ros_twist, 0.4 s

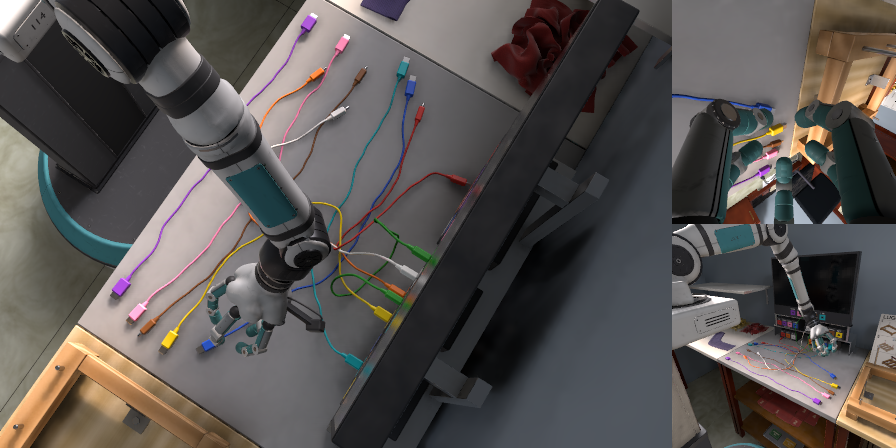R 568 -253 119, -16 -62 -77, -75 -43 50, 46, tips 0 -31 146, 29 -10 146, 18 25 147, -18 25 147, -29 -10 146. Base. Camera 748 -245 1274, -11 19 -98, 85 53 1

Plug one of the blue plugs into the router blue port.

twist: {linear: {x: -0.040, y: -0.015, z: -0.058}, angular: {x: 0.08, y: 0.02, z: -0.47}}
gripper: {position: 0.045}
thumb: {thumb_x: 0.000, thumb_y: 0.000, thumb_z: 0.000}
index: {index_x: 0.000, index_y: 0.000, index_z: 0.000}
middle: {middle_x: 0.000, middle_y: 0.000, middle_z: 0.000}
ring: {ring_x: 0.000, ring_y: 0.000, ring_z: 0.000}
little: {little_x: 0.000, little_y: 0.000, little_z: 0.000}
cmd_vel: {linear: {x: 0.000, y: 0.000}, angular: {z: 0.000}}
